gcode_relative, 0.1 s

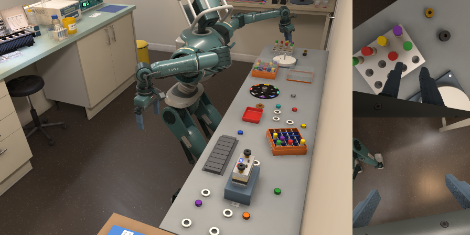R 57 -589 192, 0 0 -100, 0 -100 0, 110. L 342 742 106, 22 24 -95, 73 -68 0, 29. Base. Camera 701 -1490 915, -42 72 -55, 88 47 -5

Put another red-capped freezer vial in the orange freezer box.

M100 (base) 0.4 8.5 0.5
